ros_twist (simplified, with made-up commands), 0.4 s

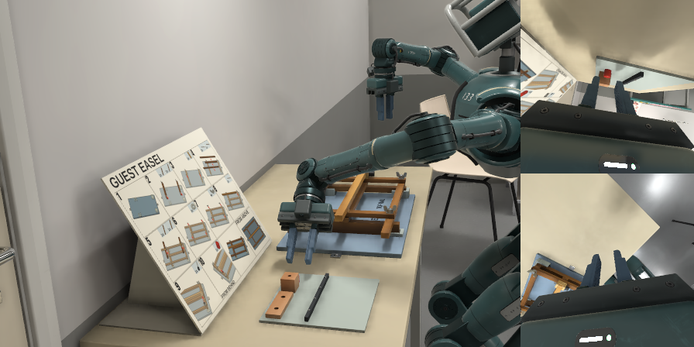R 362 -252 976, 0 -1 -100, -65 -76 1, 24. L 452 551 826, 0 78 -63, -100 0 0, 28. Base. Camera 151 1701 1323, 30 -92 -26, -95 -29 -6

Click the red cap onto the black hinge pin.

right_twist: {linear: {x: 0.000, y: 0.000, z: 0.000}, angular: {x: 0.00, y: 0.00, z: 0.00}}
right_gripper: {position: 0.024}
left_twist: {linear: {x: 0.000, y: 0.002, z: -0.003}, angular: {x: 0.00, y: 0.01, z: -0.01}}
left_gripper: {position: 0.028}
cmd_vel: {linear: {x: 0.000, y: 0.000}, angular: {z: 0.000}}
